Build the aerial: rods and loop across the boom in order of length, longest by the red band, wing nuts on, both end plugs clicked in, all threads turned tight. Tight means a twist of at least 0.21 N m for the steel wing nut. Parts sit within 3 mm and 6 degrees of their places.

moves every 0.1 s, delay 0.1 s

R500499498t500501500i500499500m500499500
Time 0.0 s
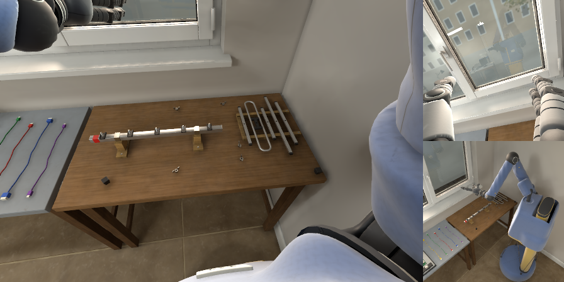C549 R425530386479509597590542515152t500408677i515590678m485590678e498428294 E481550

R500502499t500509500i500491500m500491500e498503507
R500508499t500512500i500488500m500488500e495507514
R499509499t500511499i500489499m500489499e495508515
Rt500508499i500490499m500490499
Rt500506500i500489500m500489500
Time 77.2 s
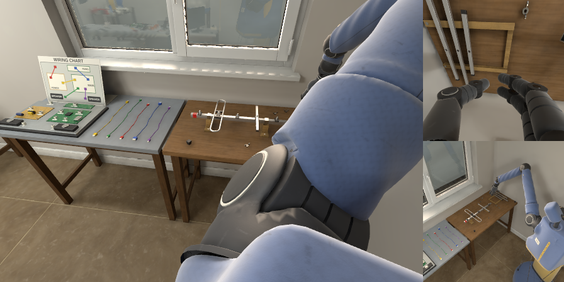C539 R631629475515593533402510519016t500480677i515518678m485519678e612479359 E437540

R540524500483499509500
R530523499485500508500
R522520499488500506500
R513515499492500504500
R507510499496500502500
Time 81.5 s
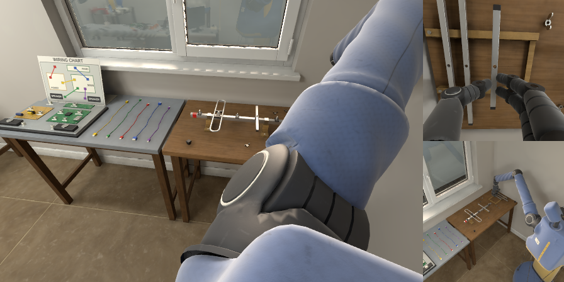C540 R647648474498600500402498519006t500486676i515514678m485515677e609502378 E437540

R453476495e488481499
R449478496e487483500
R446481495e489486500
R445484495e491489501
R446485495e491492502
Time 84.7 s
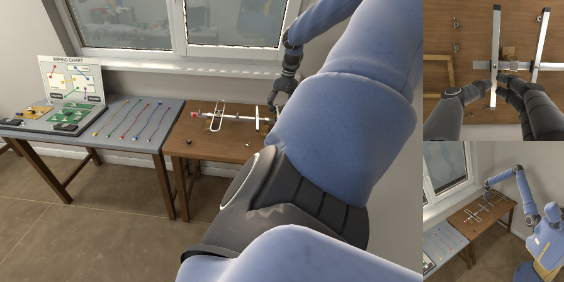C540 R585632469497600500402497519006t500486676i515514678m485515677e600482373 E437540

R501500503499499500500t500524487i500478490m500479490
R500500502
R500500500
R500500499
R500501498
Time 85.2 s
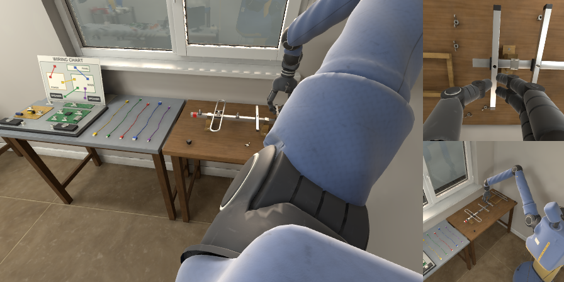C540 R586633470497600499402498518006t500486676i515514678m485514677e599483375 E437540

R500502499
R500502499
R500501499
R500501499
R500503499
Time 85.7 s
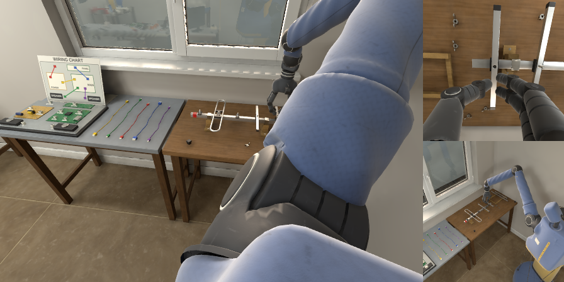C540 R586634470497600499402498518006t500486676i515514678m485514677e599484375 E437540

R500504499
R500503499
R500502499
R500501499
R499501499
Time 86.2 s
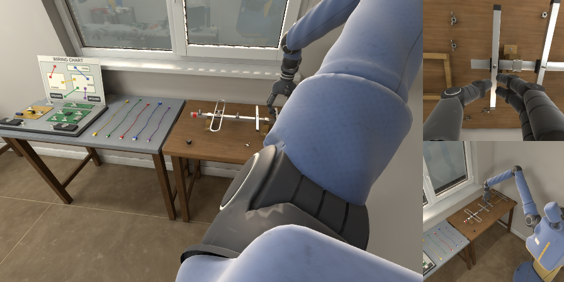C540 R586637470497600499402498518006t500486676i515514678m485514677e599485376 E437540

R499502499
R500503499
R500502499
hold
R500501499
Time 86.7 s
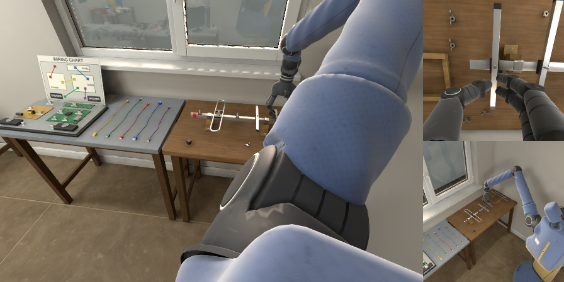C540 R586638470497600499402498518006t500486676i515514677m485514677e599486377 E437540

hold
R500500499
R500499499
hold
R500499499
